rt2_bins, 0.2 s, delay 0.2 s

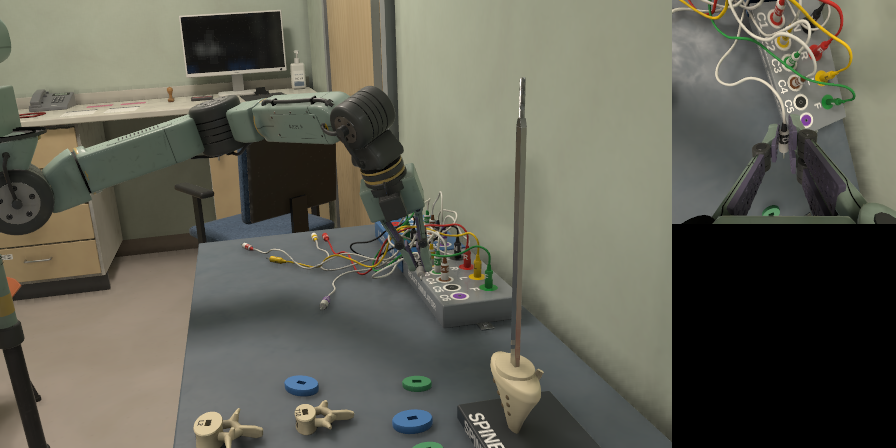R 858 -188 869, 34 12 -93, 91 -30 29, 11. Base. Camera 608 -1082 1221, 13 94 -30, 99 -16 -6

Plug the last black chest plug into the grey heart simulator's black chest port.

0 138 132 131 145 111 112 255 128 128 128
